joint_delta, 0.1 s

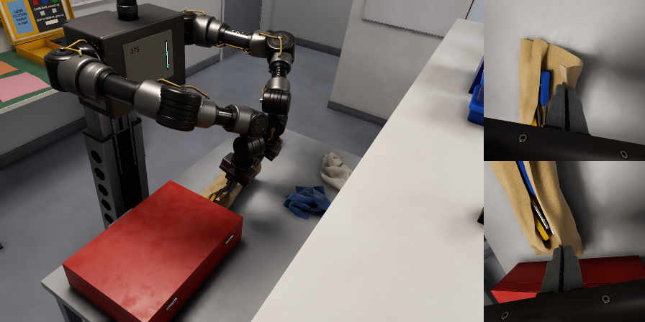R joints 92 -2 -116 72 -70 25 75, 497 -38 111, -28 0 -96, 96 -2 -28, 2. L joints 92 13 -115 84 -72 19 70, 493 137 111, -28 1 -96, 96 -1 -28, 2. Torso joints 796. Base. Camera 1002 -835 941, -40 69 -60, 83 55 7

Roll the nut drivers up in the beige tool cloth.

R488467464402498551437498 L490470478410497537441499 B500500500
